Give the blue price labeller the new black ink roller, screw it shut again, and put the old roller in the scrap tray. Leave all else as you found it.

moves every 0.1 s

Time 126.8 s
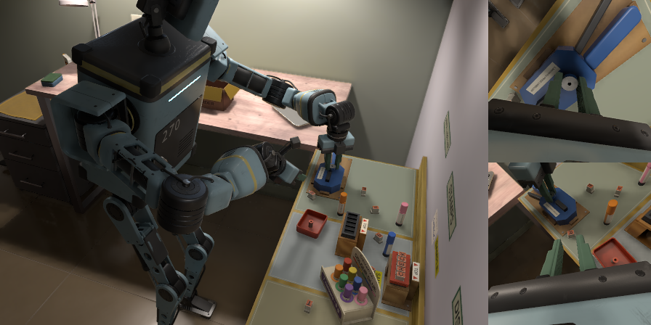C537 R543695495561565546560500420023e467644406 L575719534500600500598500520024e530678596

L500500500500518500500
L500500500501540500500
L500500500501552500500
L500500500501555500500
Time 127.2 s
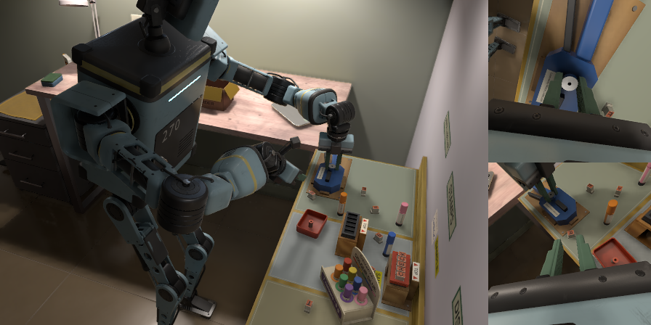C537 R543695495561565546560500420023e467644406 L575719534500600500596500472024e532675598

L500500500501556500500
L500501501501555500500
L500501501501555500500
L500501501501555500500
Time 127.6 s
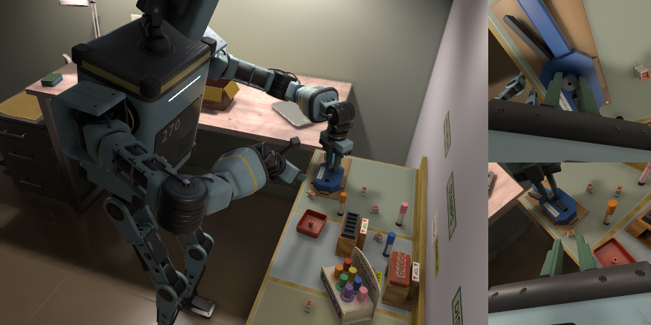C537 R542695495561565546560500420023e467644406 L575719534500600500545500411024e534671599

L500501501501556500500
L500501501501556500500
L500501501501556500500
L500501501501556499500
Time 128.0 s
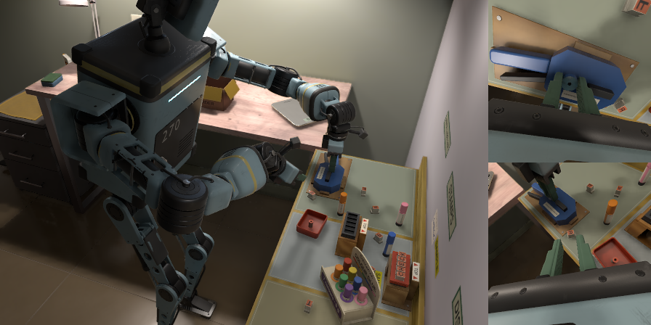C537 R542695495561565546560500420023e467644406 L575719534500600500465500406024e535667600

L500501501501556499500
L500501501501556499500
L500501501501555499500
L500501501501555499500
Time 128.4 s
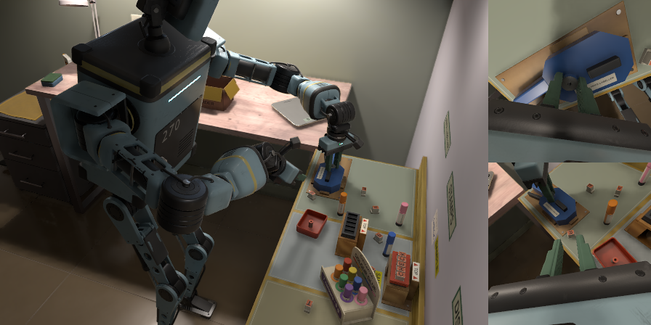C537 R542695495561565546560500420023e467644406 L575719534500600499407500462024e536664601

L500501501501555499500
L500501502501556499500
L500501502501556499500
L500501501501555499500
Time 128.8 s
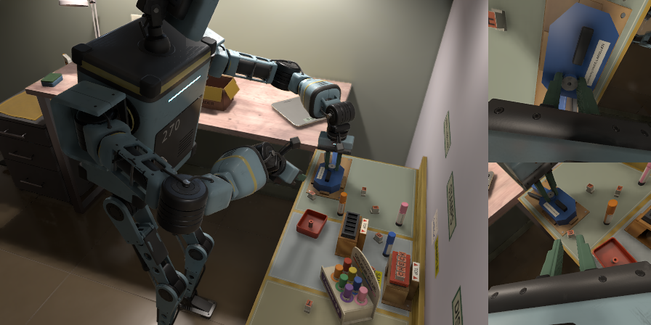C537 R542695495561565546560500420023e467644406 L575719534500600500409500542024e537662602

L500501501501556499500
L501501501500556499500
L501501501500556500500
L501501501500556500500
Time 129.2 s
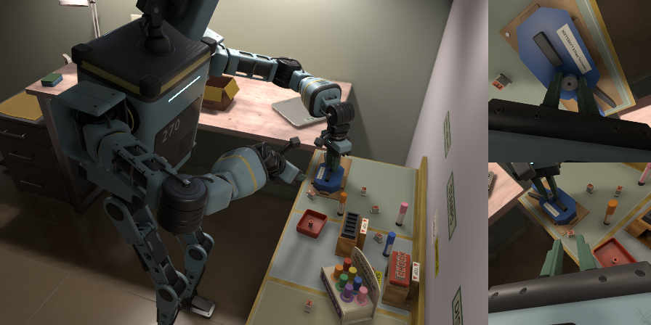C537 R542695495561565546560500420023e467644406 L575719534500600500469500595024e537659602

L501501501500555499500
L500501501500555499500
L500501501500556500500
L500501501500555500500
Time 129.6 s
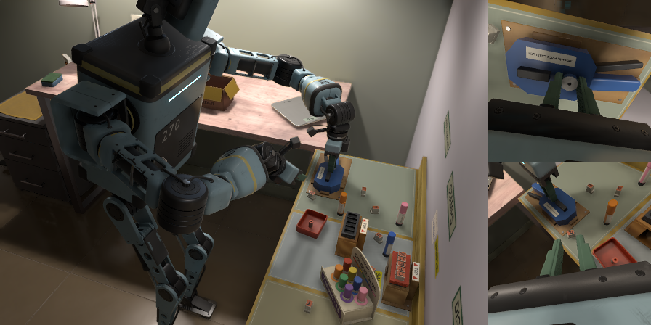C537 R542695495561565546560500420023e467644406 L575719534500600500548500588024e538657602

L500501501500537500500
L500501500500516500500
hold
hold
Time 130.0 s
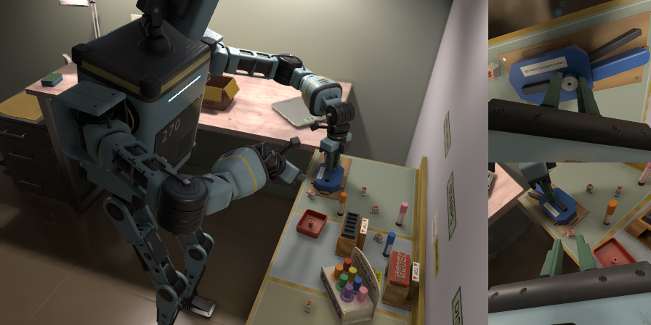C537 R542695495561565546560500420023e467644406 L575719534500600500575500566024e538657602

L500501500500499500510
L500501500500499500507
hold
hold
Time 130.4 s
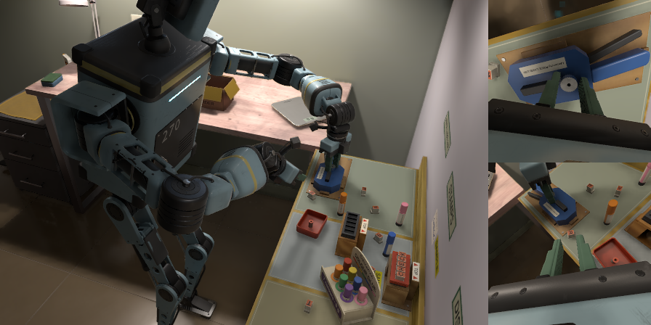C537 R543695495561565546560500420023e467644406 L575719534500600500575500567031e538657602

L500500500500498500500
L500500500500482500500
L500500500500460500500
L500500499500447500500
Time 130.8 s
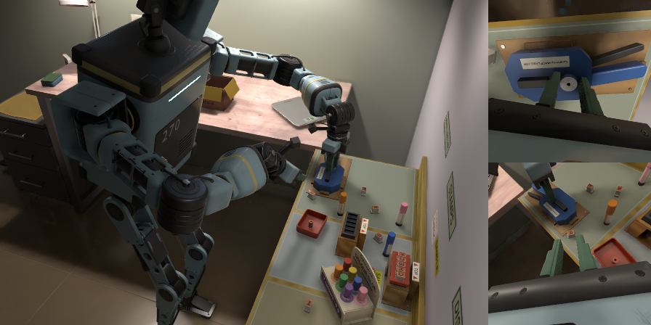C537 R543694495561565546560500420023e467644406 L575719534500600500553500585031e538657602

L500500499500445500500
L500500500500444500500
L500499500499445500500
L500500500499445500500
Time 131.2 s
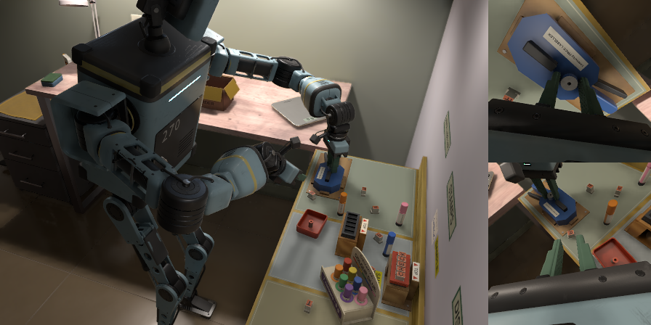C537 R543695495561565546560500420023e467644406 L575719534500600500484500599031e537659602

L500500501500444500500
L500500500500444500500
L500500500500444500500
L500500500500445500500
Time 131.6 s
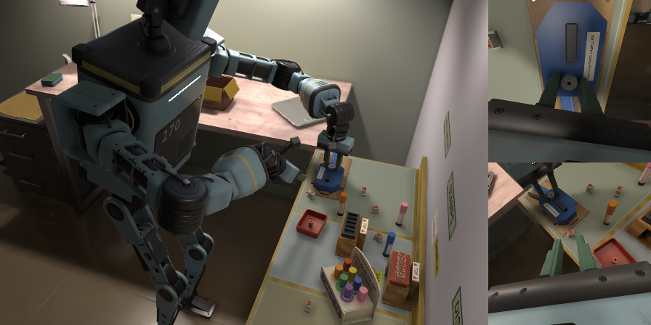C537 R543695495561565546560500420023e467644406 L575719534501600500411500546031e537662602

L501500500499445500500
L500501500499445500500
L500500500500444500500
L500500500500444500500
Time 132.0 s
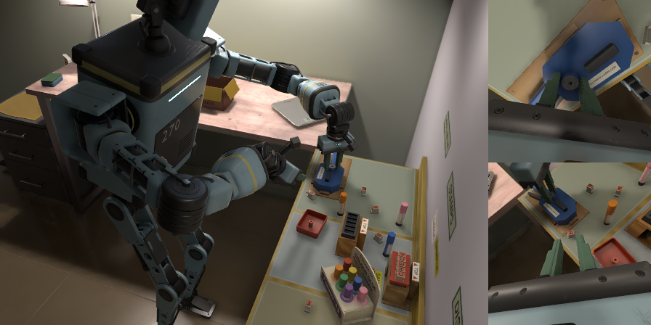C537 R543695495561565546560500420023e467644406 L575719534501600500406501467031e536665601

L500500500500445501500
L500500500499445500500
L500500500500445500500
L500501500500444500500
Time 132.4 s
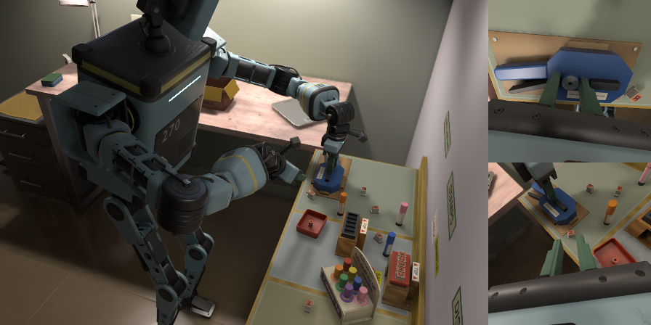C537 R543695495561565546560500420023e467644406 L575719534500600500451500413031e535668601

L500500500500444500500
L499500500500445500500
L500500499500445500500
L500500500500445500500
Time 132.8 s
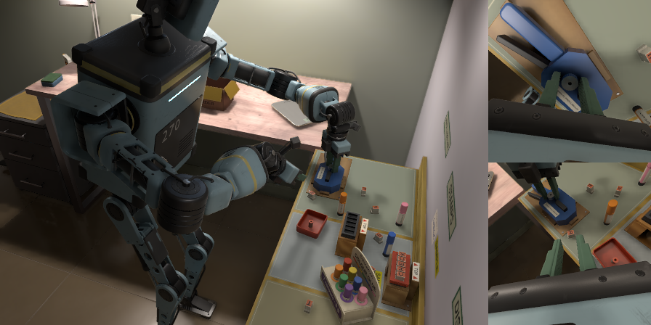C537 R543695495561565546560500420023e467644406 L575719534500600500540501408031e534671599

L501500500499444500500
L500500500499444500500
L500500500500444500500
L500500500500445500500
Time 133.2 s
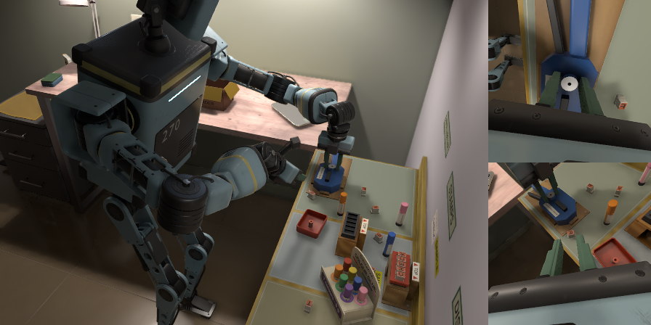C537 R543695495561565546560500420023e467644406 L575719534500600500594500467031e532675598

L500500500500446500500
L500500499500463500500
L500500500500484500500
hold
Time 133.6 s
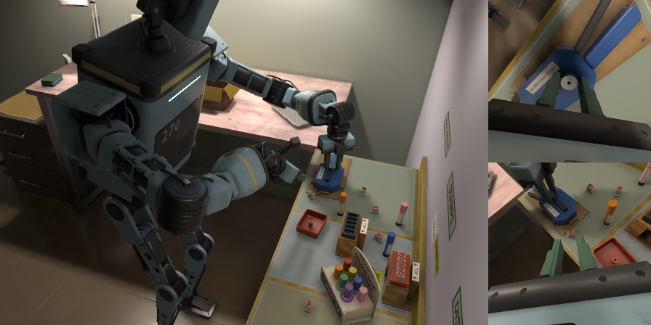C537 R543695495561565546560500420023e467644406 L575719534500600500598500521031e531678596

hold
L500500500500501500483
hold
hold
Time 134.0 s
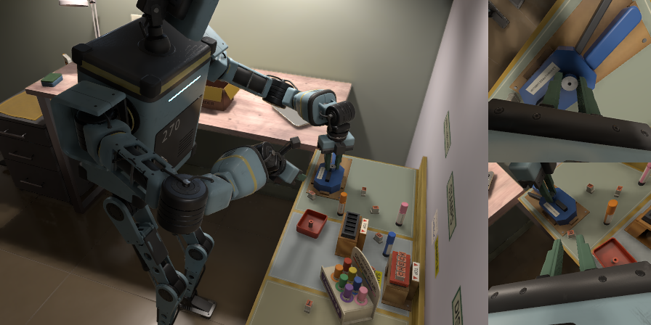C537 R543695495561565546560500420023e467644406 L575719534500600500598500520025e531678596

hold
L500500500500501500500
L500500500500518500500
L500500500500540500500
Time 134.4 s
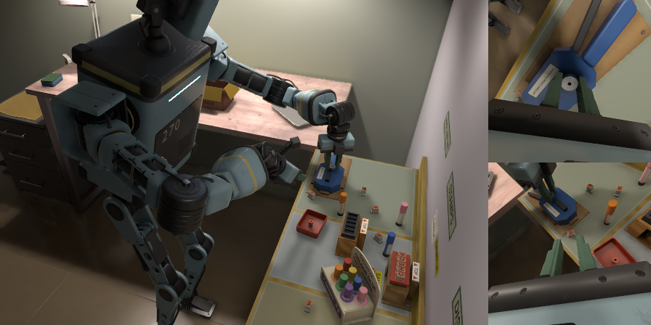C537 R543695495561565546560500420023e467644406 L575719534500600500600500502024e531677597

L500500500500553500500
L500500500501556500500
L500500500501555500500
L500500500500555500500
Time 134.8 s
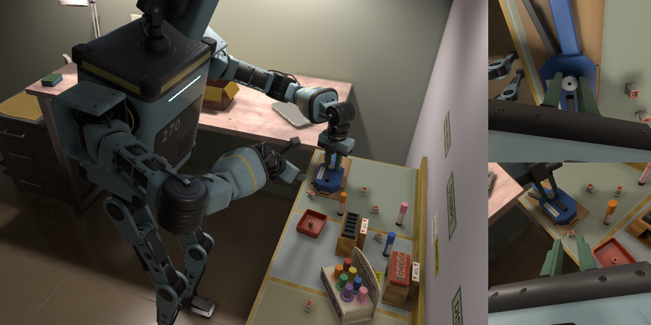C537 R543695495561565546560500420023e467644406 L575719534500600500570500429024e533673599

L500501501500556500500
L500501500501556500500
L500501501501556500500
L500501501501556500500
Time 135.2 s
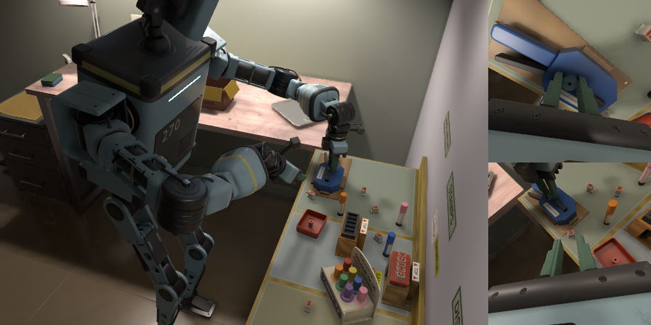C537 R542695495561565546560500420023e467644406 L575719534500600500495500400024e534669600

L500501501501556499500
L500501501501555499500
L500501501501555500500
L500501501501556500500
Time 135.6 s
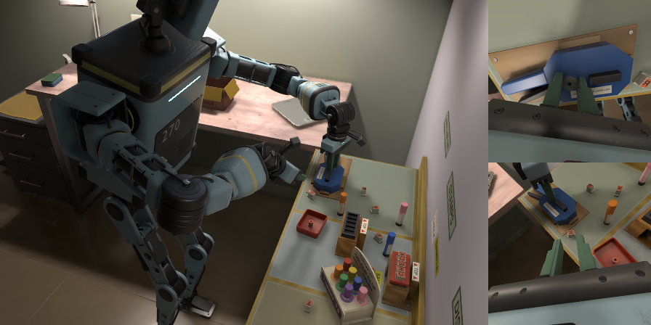C537 R542695495561565546560500420023e467644406 L575719534500600500423500436024e535666601

L500501501501555499500
L500501501501556499500
L500501501501556499500
L500501501501555499500
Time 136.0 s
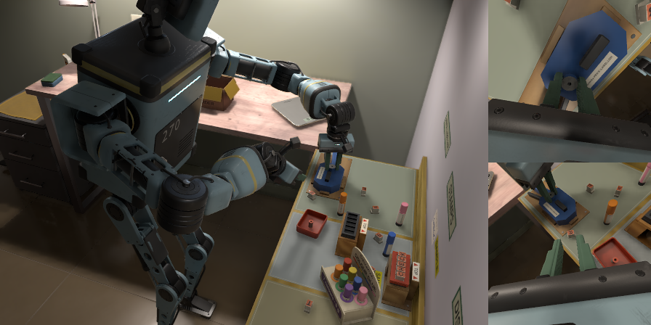C537 R542695495561565546560500420023e467644406 L575719533500600500401500512024e536663602

L500501501501555499500
L500501501500556499500
L500501501500556499500
L501501501500556499500
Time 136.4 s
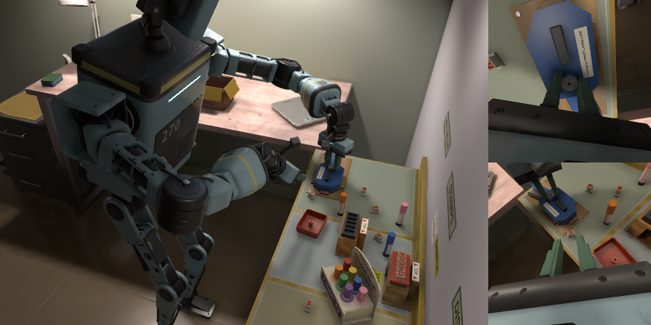C537 R542695495561565546560500420023e467644406 L575719534500600500441500581024e537660602

L501501501500555500500
L501501501500556499500
L501501501500556499500
L501501501500556499500
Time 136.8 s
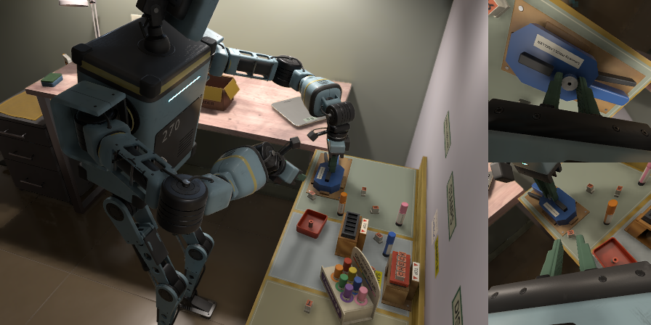C537 R542695495561565546560500420023e467644406 L575719534500600500520500598024e538658602

L500501501500556500500
L500501501500554500500
L500501501500537500500
L500501500500515500500
